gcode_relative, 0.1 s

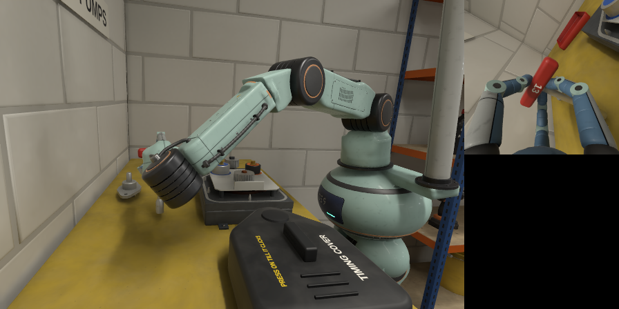R 611 81 1013, 17 -98 -7, -1 7 -100, 21, tips 0 -25 147, 12 9 144, -13 9 144. Base. Camera 555 743 1161, -19 -96 -21, -98 18 5

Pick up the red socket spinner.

G91 G1 X0.3 Y-0.5 Z0.1 A-0.4 B0.0 C-0.2 S5.8
